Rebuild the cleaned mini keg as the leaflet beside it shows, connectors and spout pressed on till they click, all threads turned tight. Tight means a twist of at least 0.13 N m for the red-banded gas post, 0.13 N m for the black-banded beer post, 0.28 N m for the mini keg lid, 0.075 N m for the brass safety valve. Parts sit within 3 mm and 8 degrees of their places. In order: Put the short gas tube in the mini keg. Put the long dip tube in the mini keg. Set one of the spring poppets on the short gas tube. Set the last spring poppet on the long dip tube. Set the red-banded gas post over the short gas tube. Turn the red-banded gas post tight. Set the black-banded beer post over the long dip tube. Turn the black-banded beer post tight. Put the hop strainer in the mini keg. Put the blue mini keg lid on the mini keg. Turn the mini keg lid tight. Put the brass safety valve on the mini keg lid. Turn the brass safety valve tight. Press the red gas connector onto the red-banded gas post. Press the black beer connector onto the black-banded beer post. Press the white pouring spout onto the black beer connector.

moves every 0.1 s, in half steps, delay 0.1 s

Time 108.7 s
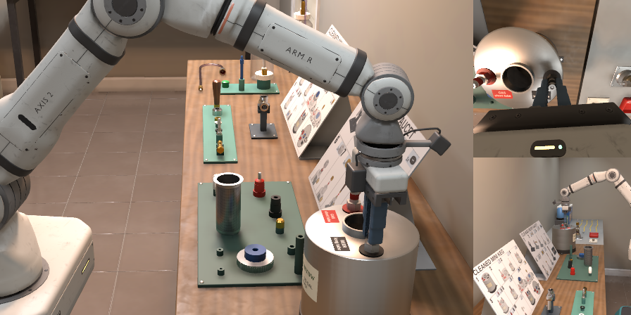C524 R552635483500600500518500402015e465546490

R500500500500498500500
R500500500500464500500
R500500500500422500500
R500500500500398500500
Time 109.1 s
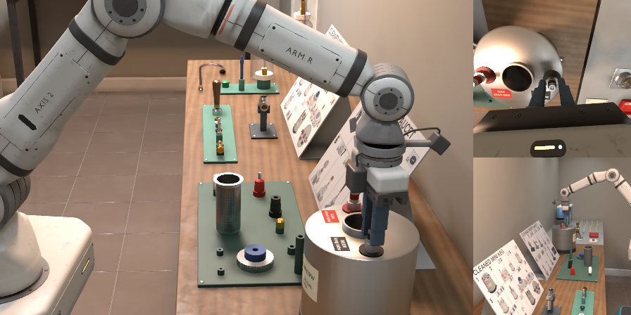C524 R552635483500600500527500404023e465546490

R500498500500392500500
R500498500498390500500
R500500500498390500500
R500500500500390500500
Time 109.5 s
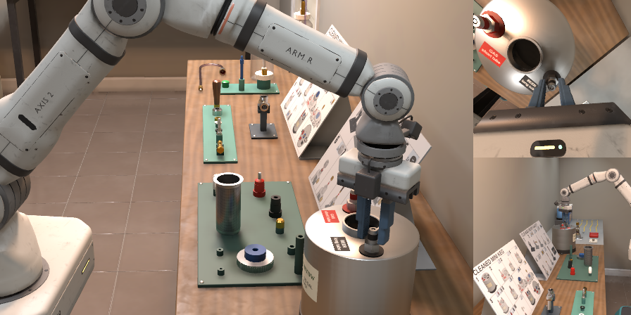C524 R552635483500600500586500449023e465546490

R500500500500390500500
R500500500500390500500
R498500502498390500500
R500500500498390500500
